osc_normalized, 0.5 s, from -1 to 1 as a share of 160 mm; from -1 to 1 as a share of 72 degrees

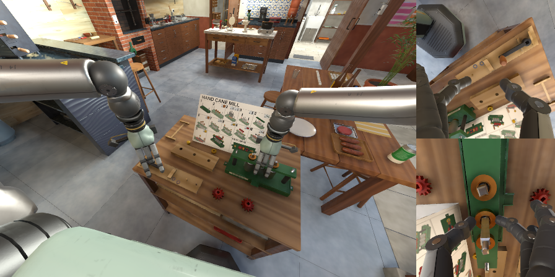R 556 -149 148, 1 -2 -100, -99 17 -1, 30, tips 0 -25 145, 23 77 145, 0 23 146, -23 79 145. L 415 316 235, 1 0 -100, 77 64 1, 46, tips 0 32 145, 23 -98 133, 0 -31 147, -23 -99 132. Base. Camera 134 19 677, 68 15 -72, 22 -98 0

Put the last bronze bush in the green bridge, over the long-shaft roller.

[0.000, 0.000, 0.000, 0.000, 0.000, 0.000, 0.28, 0.000, -0.088, 0.009, 0.000, 0.089, -0.044, 0.000, 0.093, 0.012, 0.000, 0.081, -0.044, 0.000, 0.000, 0.000, 0.000, 0.000, 0.000, 0.26, 0.000, 0.000, 0.000, 0.000, 0.000, 0.000, 0.000, 0.000, 0.000, 0.000, 0.000, 0.000, 0.000, 0.000, 0.000]
